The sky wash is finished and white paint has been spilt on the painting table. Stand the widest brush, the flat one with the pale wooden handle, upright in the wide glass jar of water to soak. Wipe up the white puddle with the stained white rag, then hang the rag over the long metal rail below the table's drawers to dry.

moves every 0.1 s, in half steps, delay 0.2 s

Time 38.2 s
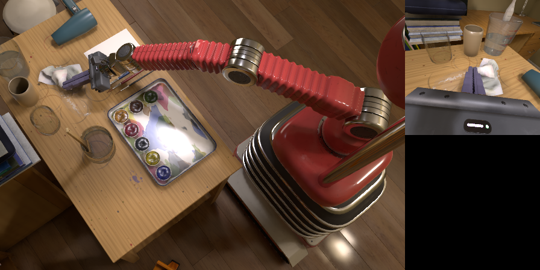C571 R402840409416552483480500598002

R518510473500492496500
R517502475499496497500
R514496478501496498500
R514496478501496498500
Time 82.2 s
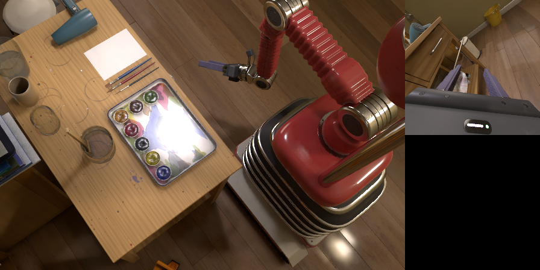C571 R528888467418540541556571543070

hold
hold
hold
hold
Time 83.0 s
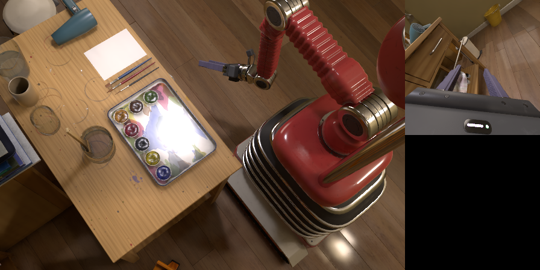C571 R528889467418540541556571543070

hold
hold
hold
hold
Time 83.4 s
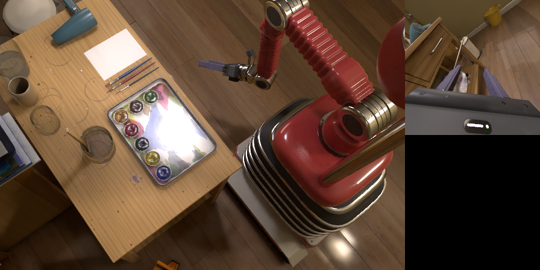C571 R528889467418540541556571543070

hold
hold
hold
hold
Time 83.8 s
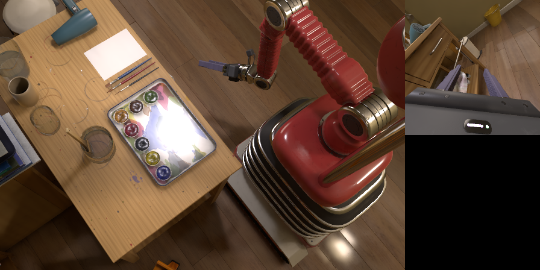C571 R528889467418540541556571543070

hold
hold
hold
hold
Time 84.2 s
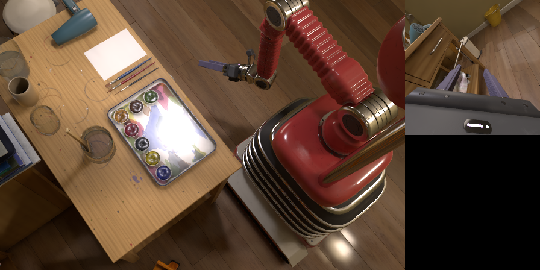C571 R528889467418540541556571543070

hold
hold
hold
hold
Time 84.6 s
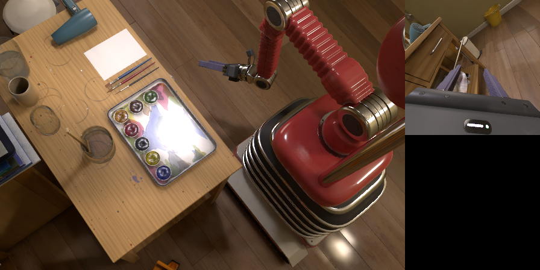C571 R528889467418540541556571543070

done
